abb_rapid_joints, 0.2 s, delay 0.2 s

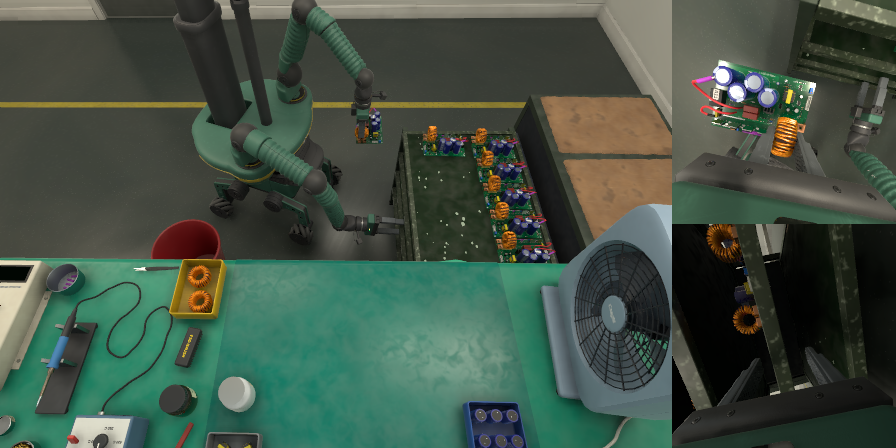R joints 11 96 11 77 148 72 -96, 685 -122 -13, 93 34 -12, -11 -4 -99, 72. L joints -3 13 13 115 -3 52 37, 421 106 259, 0 0 -100, 34 -94 0, 31. Torso joints 174. Base. Camera 764 -1012 1418, -20 48 -85, 93 36 -2
T_ROB_R: MoveAbsJ [11.4,96.5,11.1,77.1,148.1,72.2,-96.1], vmax, fine, tool0;
T_ROB_R: g_MoveTo 72.0;
T_ROB_L: MoveAbsJ [-2.8,12.9,12.7,115.0,-3.4,52.2,37.3], vmax, fine, tool0;
T_ROB_L: g_MoveTo 30.9;
Set_torso [173.7];
Set_base [0.0,0.0,0.0];

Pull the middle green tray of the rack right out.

T_ROB_R: MoveAbsJ [10.9,96.6,11.5,75.0,148.3,70.1,-95.3], vmax, fine, tool0;
T_ROB_L: MoveAbsJ [-3.1,12.7,12.7,114.9,-3.8,52.4,37.7], vmax, fine, tool0;
T_ROB_L: g_MoveTo 0.0;
Set_base [0.0,0.2,0.0];
